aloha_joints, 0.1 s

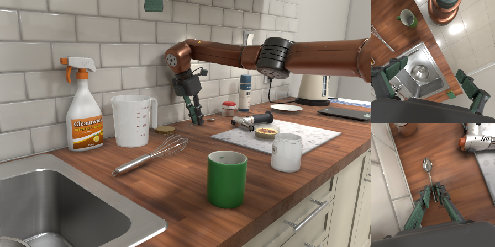R joints 54 72 -23 27 -137 100 99, 476 -819 24, -30 -25 -92, -64 77 0, 21. L joints 112 32 -56 75 107 -115 74, 588 -11 358, 0 0 -100, 0 100 0, 138. Torso joints 381. Camera 551 393 317, -2 -97 -25, -100 2 2
[1.962, 0.557, -0.972, 1.303, 1.864, -2.007, 1.297, 1.00, 0.950, 1.262, -0.408, 0.476, -2.398, 1.739, 1.732, 0.15, 0.381]

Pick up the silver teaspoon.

[1.963, 0.555, -0.973, 1.299, 1.863, -2.008, 1.295, 1.00, 0.949, 1.257, -0.409, 0.468, -2.399, 1.731, 1.731, 0.15, 0.381]
